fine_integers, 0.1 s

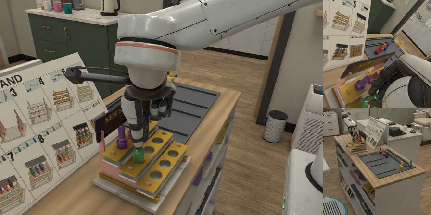R 544 257 157, -1 0 -100, 46 -89 0, 6, tips 22 53 177, 34 80 178, 9 80 178, -15 61 80, -31 59 72. Base. Camera 299 673 509, 36 -79 -49, -90 -44 4
54435,25657,15722,30497,7470,-93,610,2159,5291,17666,3367,8029,17776,859,8032,17779,-1460,6079,7952,-3135,5930,7235,0,0,0

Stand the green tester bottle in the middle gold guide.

54426,25557,14827,30502,7475,-88,0,2245,6353,17363,3241,7450,17585,844,7552,17563,-1403,6043,7954,-3033,5856,7222,-12,-13,0
